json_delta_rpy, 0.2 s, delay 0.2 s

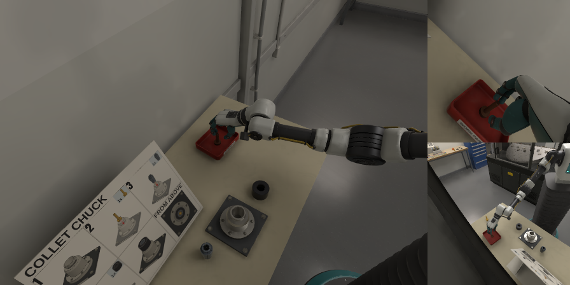R 586 -605 67, 20 -15 -97, 88 -41 25, 31, tips 15 24 125, 23 70 125, 6 70 125, -10 40 66, -22 39 59. Base. Camera 606 73 815, 1 -65 -76, -100 3 -3

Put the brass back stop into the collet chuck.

{"arm": {"position": {"x": -31.4, "y": -20.9, "z": 10.7}, "rotation": {"roll": -3.2, "pitch": -3.9, "yaw": -1.8}}}
